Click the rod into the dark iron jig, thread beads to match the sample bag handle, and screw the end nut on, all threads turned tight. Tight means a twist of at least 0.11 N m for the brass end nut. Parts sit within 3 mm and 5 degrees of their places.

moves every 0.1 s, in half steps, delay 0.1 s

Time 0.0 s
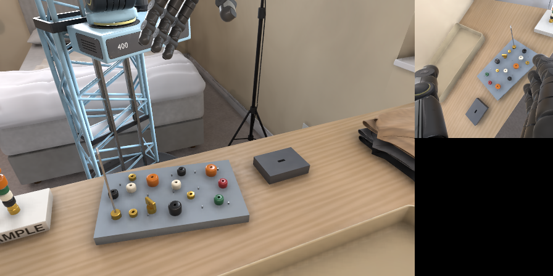C534 R490532388486566426426543552152t500408676i530590678m500590678r470590678e436402485

hold
Ri500503499r500503499
Ri500513494r500513494
Ri500520490r500520490
Ri500527483r500527483
Ri500521485r500521485
Ri500514489r500514489
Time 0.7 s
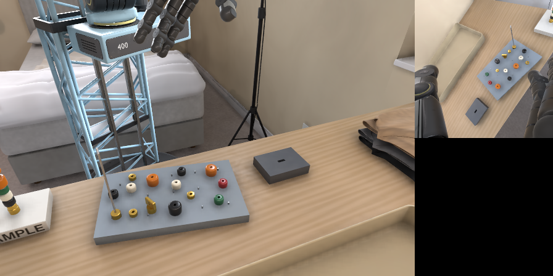C534 R490532389486566426426543552152t500407676i530618663m500590678r470618663e436402485

Ri500507494r500507494
hold
hold
R498502499500506496500t500504500m500497500
R494506498501516487500t500507500m500493500
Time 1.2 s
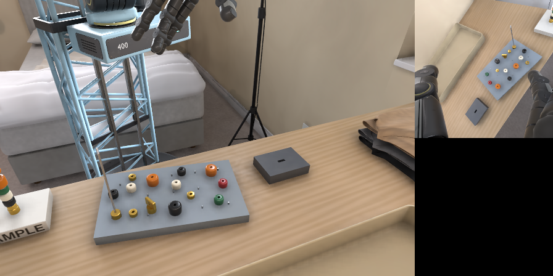C534 R490532389486566426427544553152t500408676i530624657m500589678r470624657e436402485

R491508496502526479500t500510500m500490500
R488510493504534476500t500510499m500490499
R488512493503538471500t500510499m500490499
R488512493502538470500t500508500m500490500
R485512494499538471500t500506500m500490500
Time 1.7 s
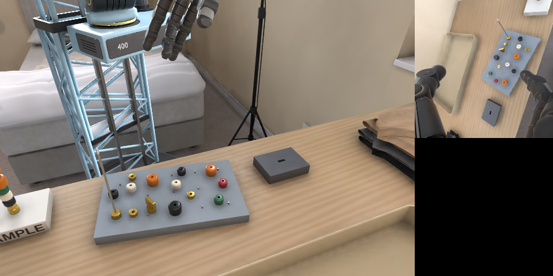C534 R487535387481572433458556571126t500423676i530624657m500573678r470624657e437402482

R484512496497538471500t500506500m500489500
R487514495495538470500t500507500m500489500
R487512495494538472500t500508500m500489500
R485512494494538472500t500508499m500489500
R485512494493538471500t500508500m500489500
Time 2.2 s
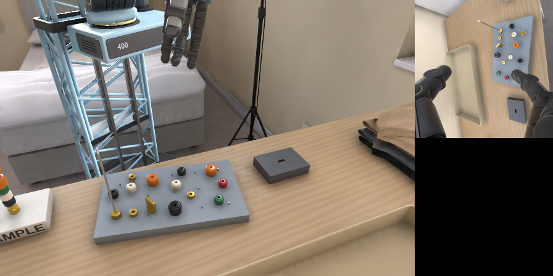C534 R483539386478575437502565576100t500433676i530624657m500556678r470624657e438403479

R484512496491538470500t500508500m500489498
R486512496491536470500t500509500m500488492
R487514495493536471500t500510500m500488487
R485514494493538471500t500510500m500489485
R487514495493538471500t500509500m500491490
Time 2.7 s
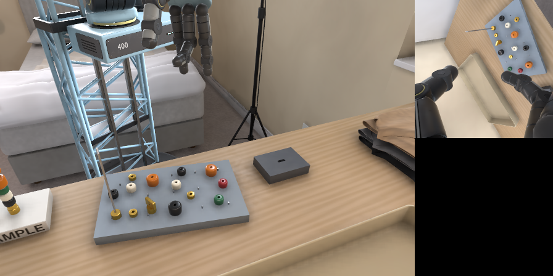C534 R479542384477576439545563563068t500445676i530624657m500536665r470624657e439403477

R486512496493538471500t500509495m500491495
R484512496493538471500t500510490m500490499
R485514494492538473500t500511485m500489499
R487514495494538474500t500511486m500495500
R487512495494538474500t500510491m500495500
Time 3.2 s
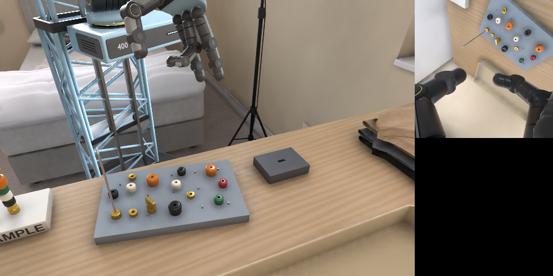C534 R476546383477578443578550537037t500462662i530624657m500523660r470624657e439403475

R484512496494540472500t500508496
R484512496494540472500t500506499m500498500
R487512495496540474500t500505501
R487512495496540474500t500506501
R485514494496540474500t500506500
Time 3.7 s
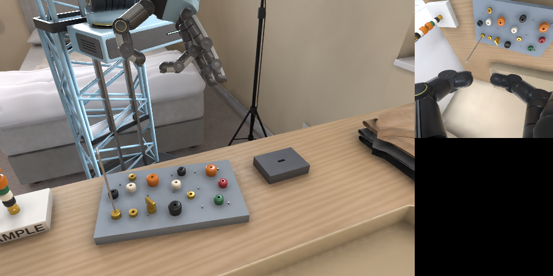C534 R472549382476582447596529502025t500472658i530624657m500520660r470624657e440404473

R485512494496540474500t500505500
R485512494497540475500t500501499i500499501m500497499r500499501
R487512495497542477500t500502498i500495504m500494497r500495504
R485514494497542477500t500502500i500501500m500501500r500501500
R487514495497542477500m500502501
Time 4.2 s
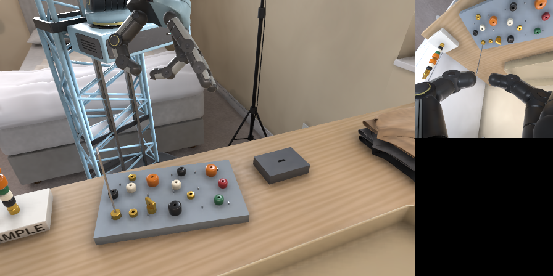C534 R469553380476585454593506464017t500477657i530622659m500517659r470622659e440404470

R485512494497542477500
R485512494497542475500
R485512494499542476500
R484512496498542478500
R487514495498542478500
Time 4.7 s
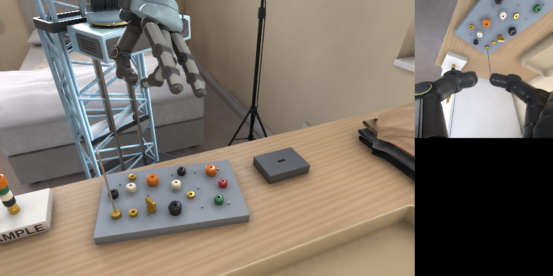C534 R465556379479590461572487431018t500478658i530625657m500519660r470625657e440405467

R487514495498542478500
R485512494499544476500
R485512494499542476500
R484512496499542476500e488502488
R485514494498542478500e488502488
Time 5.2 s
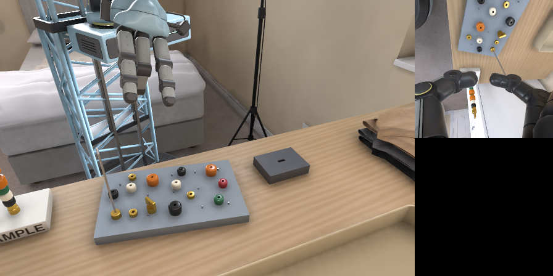C534 R461560377484593467535475410018t500478658i530625657m500519660r470625657e439406464

R485514494497542475500e489502489
R487514495498540473500
R484512496498540473500
R485514494498540473500
R487514495499540471500
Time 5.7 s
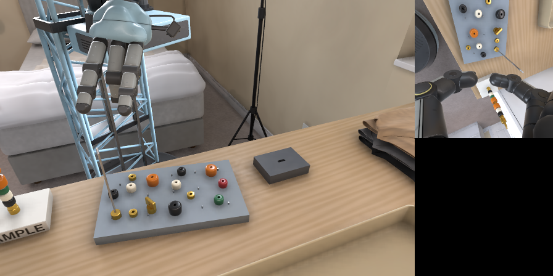C534 R458563376495595470493470405018t500478658i530625657m500519660r470625657e436406462

R487514495497538471500
R487512495496534472500
R490512498497526475500
R493510497496522479500
R489514495495520481500
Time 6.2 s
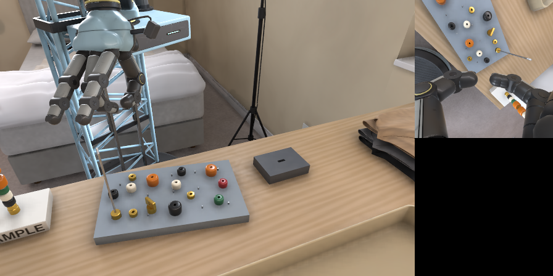C534 R455566374508594467459473413018t500478658i530625657m500519660r470625657e430406459

R488520493496518483500
R483524489498516484500
R481526488498514484500
R481528488495514485500
R482530486495512485500
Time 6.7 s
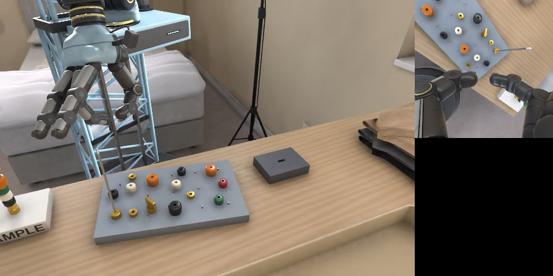C534 R451573371516591463443478421018t500478658i530625657m500519660r470625657e419409450

R485532485495510485500
R483532484494512484500
R480540481491514481500e432536444
R475554472488518476500e422552426
R477564467490520472500e419568414
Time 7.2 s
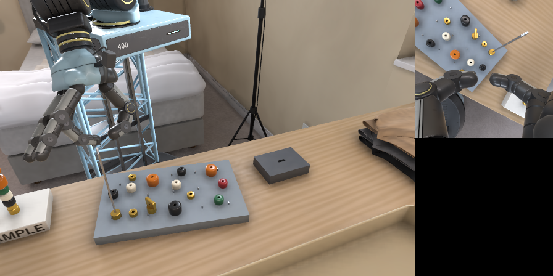C534 R446583366525585455431483430018t500478658i530625657m500519660r470625657e402418436

R485566463491520475500e424576412
R499560465492514484500e449570420
R509552467e482556434
R512534477e503534456
R508514490e508514482
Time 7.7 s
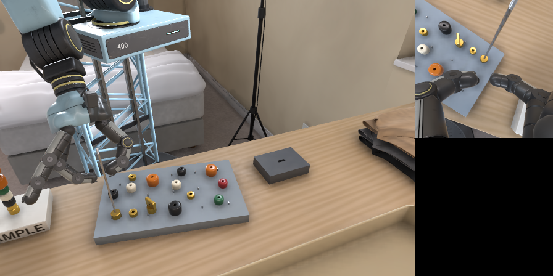C534 R446597357531580448423489438018t500478658i530625657m500519660r470625657e392434417

R501502498500500500500e506502496
hold
hold
R503502499
R511510483
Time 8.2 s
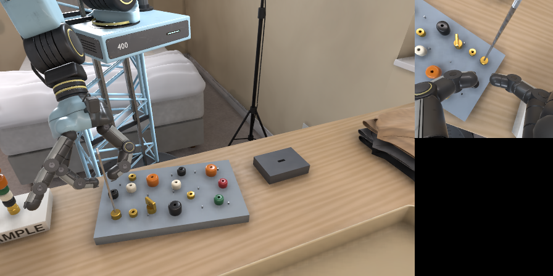C534 R446597356531580448423490438018t500478658i530625657m500519660r470625657e393434417

R518520466
R521528461
R516528466
R512528477
R506530490
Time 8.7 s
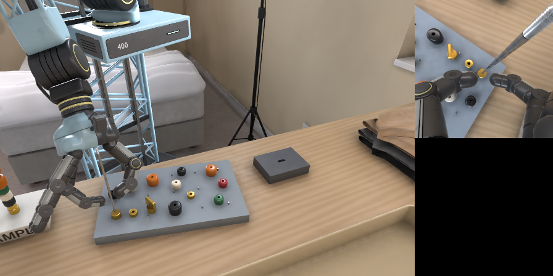C534 R450604348531580448423490437018t500478658i530625657m500519660r470625657e396441408

R503530497
R500528500t500502500m500498500
R499520502t500505500m500495500
hold
Rt500504500m500495500
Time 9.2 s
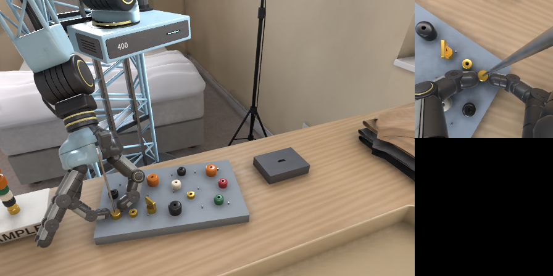C534 R450610348531580448423490438012t500481658i530625657m500516660r470625657e396446404

R500500500t500500499m500498499
Rt500502498i500496504m500495497r500496503
Ri500493506r500493506
R500498500t500503498i500493506m500495497r500493506
R500480500t500504498i500495504m500494497r500493506
R500458500i500493505m500493497r500492506
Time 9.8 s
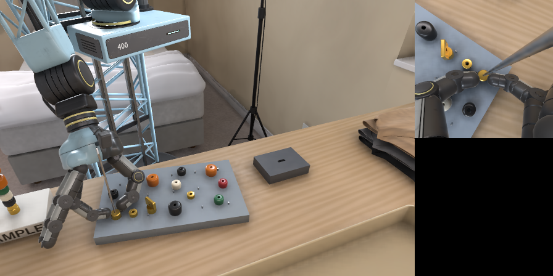C534 R450609348531580448423490438011t500481658i530619662m500516660r470618662e396445405

R500446500t500505498i500493505r500492506
R504446502t500505497i500492506m500492496r500493505
R523450507500498500500t500506497i500492505m500491496r500493504
R546456519500494500500t500507497i500493505m500490495r500495503
R572476530500494500500i500494503r500494503
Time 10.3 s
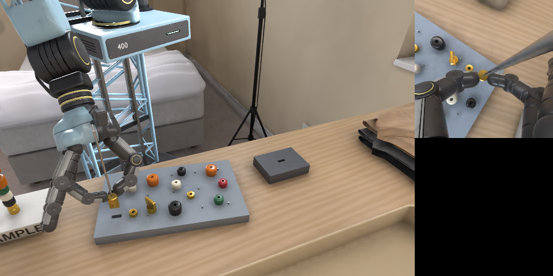C534 R453596349531580448423489437011t500481658i530608670m500515660r470607670e400434415

R589496537500494500500i500495503r500493504
R598504541500494500500
R598504541500494500500i500495502r500494503
R595504542500494500500
R598506541500494500500
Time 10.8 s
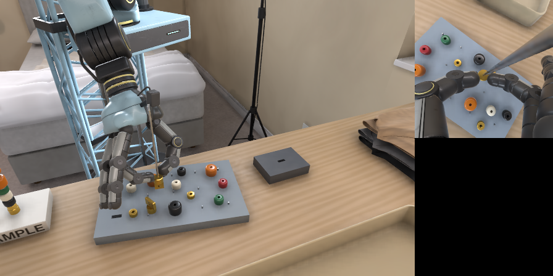C534 R477595359534580450427490433011t500481658i530600674m500516660r470598675e420432413

R598506541500494500500i500496502r500497501
R598504541500494500500
R596504540500494500500
R596504540500494500500
R598504541500494500500
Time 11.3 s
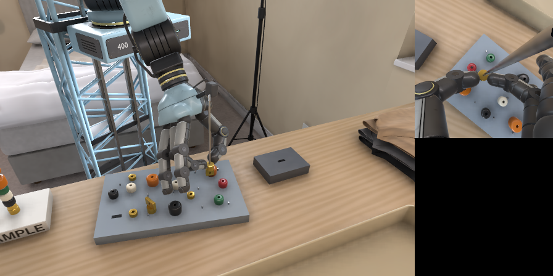C534 R503597370537580452430490429011t500481658i530595676m500516660r470595676e441433413

R597504543500494500500
R595504542500494500500
R596506540498494499500
R594506539500494500500
R589510537500496500500
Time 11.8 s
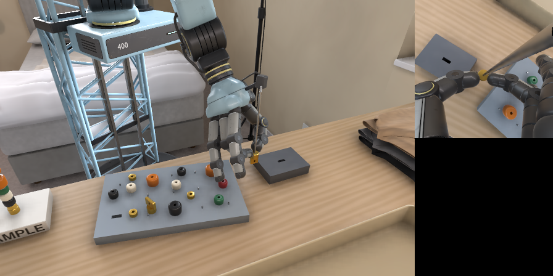C534 R529598381540579454434490426011t500481658i530595676m500516660r470595676e462436417

R570516529500496500500
R546522519
R521516511
hold
hold
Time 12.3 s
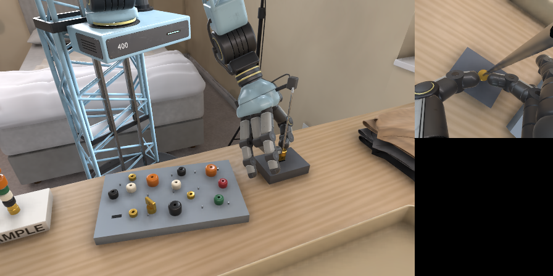C534 R542602387540580455436490424011t500481658i530595676m500516660r470595676e472440418

hold
hold
hold
R501504503503502499500
R502506505504502500500
R502506505
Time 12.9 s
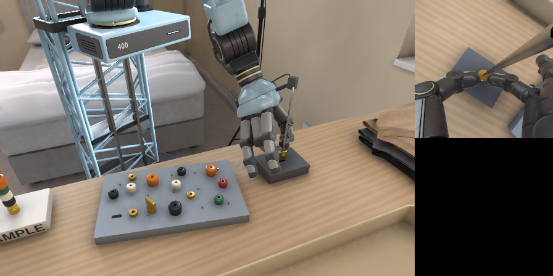C534 R542603387540580456435491424011t500481658i530595676m500516660r470595676e471440417

R501506503502500501500
R500508500
R500508500
R499506502
hold
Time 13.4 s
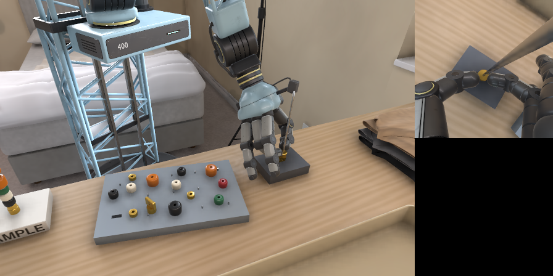C534 R543605388540581456435491424011t500481658i530595676m500516660r470595676e472442416

hold
hold
R500510500t500508495m500487493
R500520500t500509495m500486493
R500522500
R498518499
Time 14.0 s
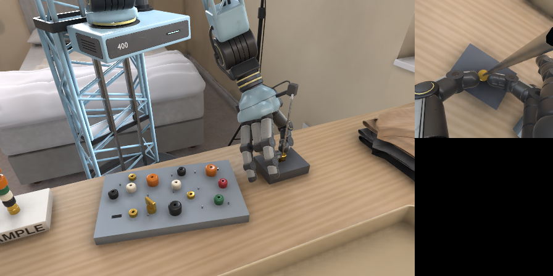C534 R543608388540581457435491424011t500481658i530595676m500516660r470595676e473445414

R498516499
R500520500502498501500
R500518500
hold
hold
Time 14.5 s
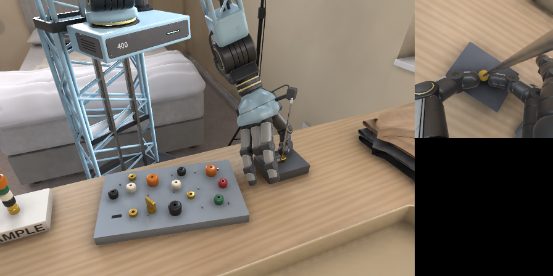C534 R543608387541580457436492424011t500481657i530595676m500516660r470595676e473446413

R499506502
R499496502
R499496502500500500500
R500496500
hold
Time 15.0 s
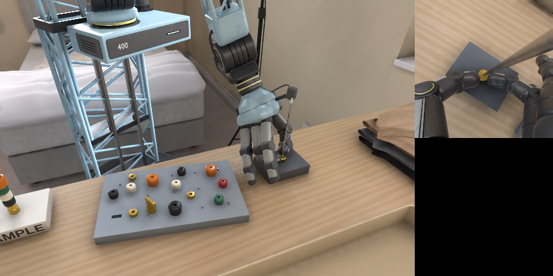C534 R542608388540581457435492424011t500481659i530595676m500516661r470595676e473445414

hold
R500500500
R500504500
R500510500
R500514500499500502500
R500518500
R500522500
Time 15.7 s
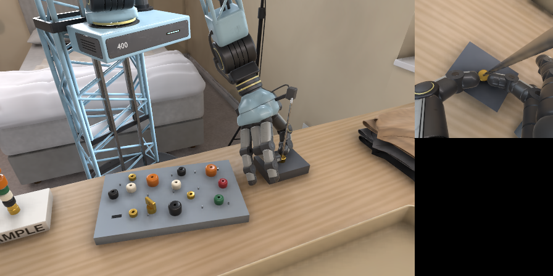C534 R543608388540580456435491424011t500482658i530595676m500516660r470595676e474445413

hold
hold
R498520499
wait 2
R498514499
R498506499
R498500499
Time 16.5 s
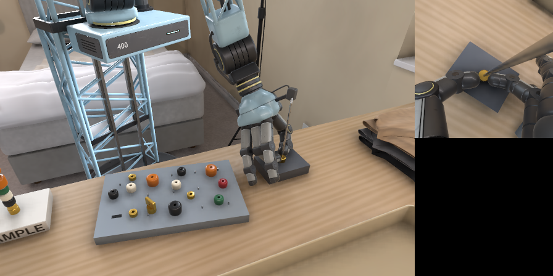C534 R543609388540580456435491424011t500482657i530595676m500516660r470595676e474445414

R498496499
R500494500
R500496500
hold
hold
R500502500
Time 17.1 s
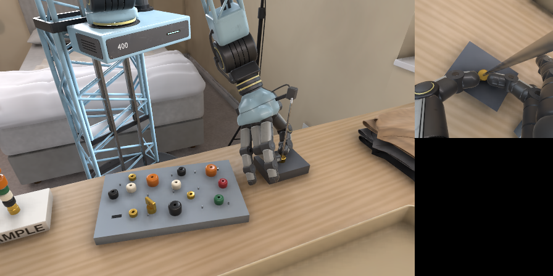C534 R542608388540581457436491424011t500481659i530595676m500515661r470595676e474445414

R500506500
R500512500
R500516500
R500522500
R499526502
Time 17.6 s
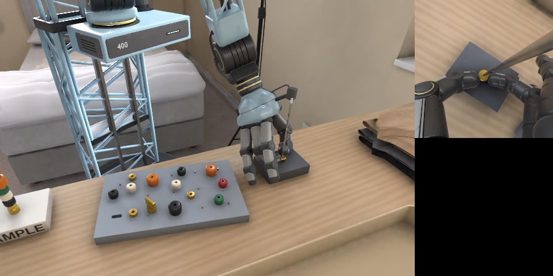C534 R543609388540580456436491424011t500482657i530595676m500517660r470595676e474446413

R497526501
R497526501501500503500
hold
hold
R497516501
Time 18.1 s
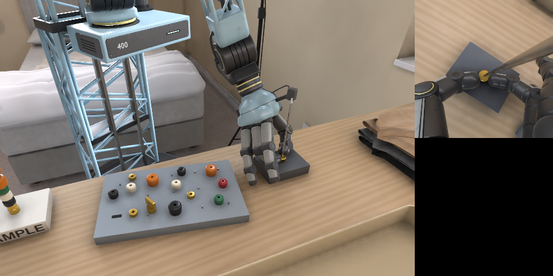C534 R543609388540580456435491424012t500482656i530595676m500517659r470595676e474446413

R497508501
R497502501
R497496501
R498494499
hold
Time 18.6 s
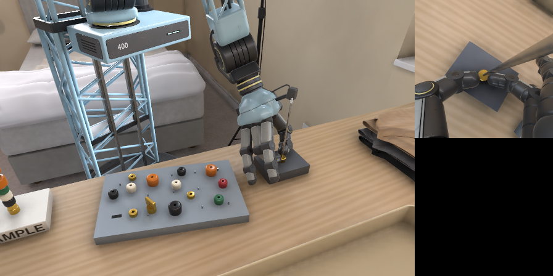C534 R542608388540581457436491424011t500481658i530595676m500516661r470595676e474445415

hold
R500498500t500505497m500493496
R500500500t500500499m500500499
Rt500499500m500501500
R497498503m500501500
R482484516500502500500t500498500m500502500
R461470527500506500500i500502499m500502500r500502499
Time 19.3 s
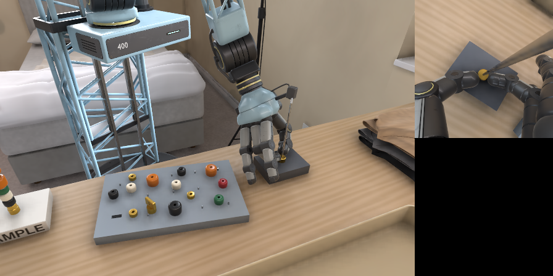C534 R541607389539581456435490424013t500480658i530595676m500517661r470595676e473443415

R431468519502512501500t500498500i500516492m500503500r500515492
R408480503504518500500i500520488r500520489
R394492488504520500500i500520487r500520488
R388498482504522502500i500511491m500500499r500515489
R390500478504522502500i500510492r500510492
